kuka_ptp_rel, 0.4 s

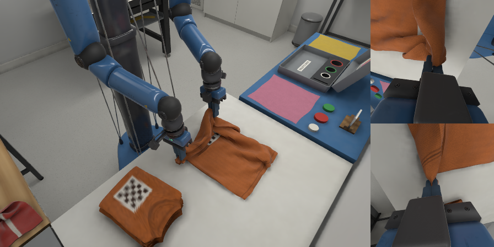R joints -11 -5 87 -1 -72 -86, 428 -148 45, 17 3 -98, 98 13 18, 4. L joints -25 -10 96 -3 -74 -65, 392 87 70, 22 -4 -97, -98 0 -22, 7. Torso joints 845. Base. Camera 761 -463 738, -47 47 -75, 72 70 0

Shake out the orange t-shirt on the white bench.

R: PTP_REL {A1 -0.32, A2 -1.21, A3 -1.50, A4 0.04, A5 0.97, A6 -1.34}
R: GRIP(2.4)
L: PTP_REL {A1 -4.14, A2 -2.74, A3 -3.56, A4 -0.08, A5 3.81, A6 4.53}
L: GRIP(5.6)
